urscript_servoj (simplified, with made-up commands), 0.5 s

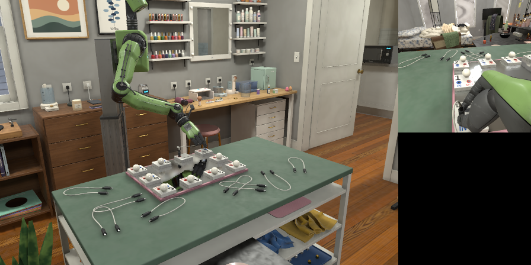R joints -20 49 94 -46 122, 421 -518 898, 55 10 -83, 16 -99 -2, 1, tips 13 34 124, 16 57 125, 7 44 66, -10 42 58. Torso joints 834. Base. Camera 292 -2002 1415, 7 95 -29, 100 -8 -2
servoj([-0.3565, 0.8609, 1.6340, -0.8040, 2.1375])
rq_move(252)
set_thumb([0.013, 0.034, 0.124])
set_index([0.016, 0.057, 0.125])
set_middle([0.007, 0.044, 0.066])
set_ring([-0.010, 0.042, 0.058])
set_torso([0.834])
set_base([0.000, 0.000, 0.0000])

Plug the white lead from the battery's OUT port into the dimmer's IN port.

servoj([-0.3603, 0.8625, 1.6364, -0.8041, 2.1402])
rq_move(255)
set_thumb([0.014, 0.039, 0.122])
set_index([0.016, 0.053, 0.124])
set_base([0.000, 0.000, 0.0003])
